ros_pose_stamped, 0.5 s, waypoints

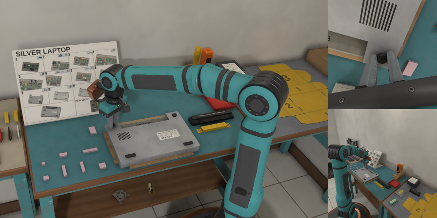R 562 282 47, 1 1 -100, -38 92 0, 19. Camera -431 733 994, 65 -45 -62, -50 -86 11
pose: {position: {x: 0.5623, y: 0.2815, z: 0.0465}, orientation: {x: -0.194, y: 0.981, z: 0.002, w: 0.003}}
gripper: {position: 0.0185}

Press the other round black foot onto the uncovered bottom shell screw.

pose: {position: {x: 0.5645, y: 0.2824, z: 0.0429}, orientation: {x: -0.190, y: 0.982, z: -0.001, w: -0.001}}
gripper: {position: 0.0070}
